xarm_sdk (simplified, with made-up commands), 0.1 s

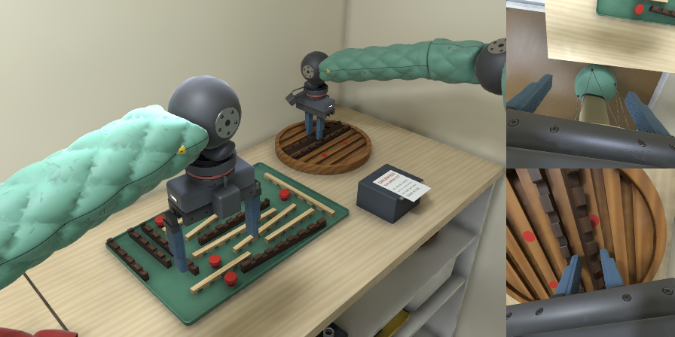R 1002 -459 45, 0 0 -100, 99 12 0, 29. L 507 181 298, 0 0 -100, 0 -100 0, 110. Camera 32 442 769, 69 -48 -54, -59 -81 -4
right.set_servo_cartesian([1002.3, -459.3, 45.1, -179.9, -0.1, 97.0])
right.set_gripper_position(224)
left.set_servo_cartesian([506.6, 180.9, 297.6, -179.9, 0.1, 0.1])
left.set_gripper_position(850)

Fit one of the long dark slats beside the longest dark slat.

right.set_servo_cartesian([1002.8, -459.2, 40.1, -179.9, -0.1, 97.0])
